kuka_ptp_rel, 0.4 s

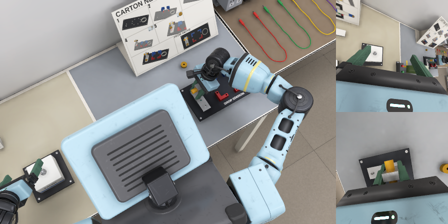R joints 119 58 -93 94 -72 75 -67, 531 -287 42, -6 37 -93, 99 16 0, 30. L joints 32 70 52 144 -86 92 54, 376 360 288, 73 -25 -64, -1 -93 36, 110. Torso joints 324. Base. Camera 2 38 1331, 35 -14 -93, -36 -93 0

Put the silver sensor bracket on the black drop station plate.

R: PTP_REL {A1 0.11, A2 0.04, A3 0.12, A4 0.07, A5 0.04, A6 0.24, A7 0.06}
R: GRIP(44.7)
L: PTP_REL {A1 0.01, A2 -0.04, A3 0.06, A4 0.02, A5 0.03, A6 0.05, A7 -0.01}
